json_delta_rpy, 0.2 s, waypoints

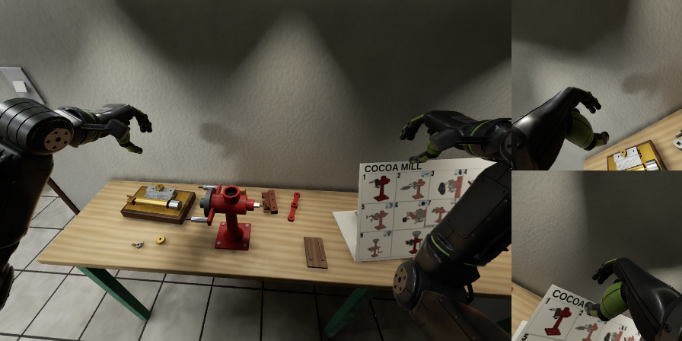R 531 -330 349, 47 0 -88, 88 0 47, 46, tips 15 16 124, 24 77 126, 6 77 125, -10 40 66, -21 39 60. L 531 328 343, 46 0 -89, -89 0 -46, 46, tips 15 -16 125, 24 -78 125, 7 -77 125, -10 -40 66, -21 -39 60. Base. Head 4 40. Camera 108 5 606, 77 6 -64, 7 -100 0

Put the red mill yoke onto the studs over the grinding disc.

{"right": {"position": {"x": 0.0, "y": 0.6, "z": 0.1}, "rotation": {"roll": -0.1, "pitch": 0.0, "yaw": 0.0}, "thumb": {"thumb_x": -0.1, "thumb_y": -0.6, "thumb_z": 0.1}, "index": {"index_x": 0.0, "index_y": -0.2, "index_z": 0.0}, "middle": {"middle_x": 0.0, "middle_y": 0.3, "middle_z": -0.1}, "ring": {"ring_x": -0.1, "ring_y": -0.1, "ring_z": 0.0}, "little": {"little_x": -0.1, "little_y": 0.1, "little_z": -0.7}}, "left": {"position": {"x": -0.1, "y": 0.5, "z": -0.1}, "rotation": {"roll": -0.1, "pitch": 0.0, "yaw": 0.0}, "thumb": {"thumb_x": -0.4, "thumb_y": 0.3, "thumb_z": 0.2}, "index": {"index_x": 0.0, "index_y": 0.1, "index_z": 0.0}, "middle": {"middle_x": 0.0, "middle_y": 0.1, "middle_z": 0.0}, "ring": {"ring_x": -0.1, "ring_y": 0.0, "ring_z": -0.7}, "little": {"little_x": 0.2, "little_y": 0.0, "little_z": 0.1}}, "base": {"forward": 0.0, "left": -46.5, "turn_left": 0.0}}
